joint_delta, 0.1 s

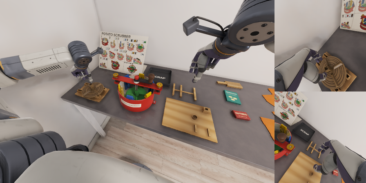R joints 108 35 -75 117 78 -100 78, 481 -85 263, 0 0 -100, 100 1 0, 48, tips 15 15 124, 24 78 125, 6 78 125, -10 40 66, -21 39 60. L joints 126 81 -121 122 62 -105 107, 437 463 120, 0 0 -100, -30 -95 0, 46, tips 15 -17 124, 23 -77 125, 6 -78 125, -10 -40 66, -21 -39 60. Torso joints 629. Base. Camera 125 28 480, 64 23 -73, 34 -94 0

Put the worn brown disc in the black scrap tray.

R500498499498500500500499t500500500i500500500r500500500l501500499 L467505486506475529521490t500495500i500505500m500505500l499500499 B500500500
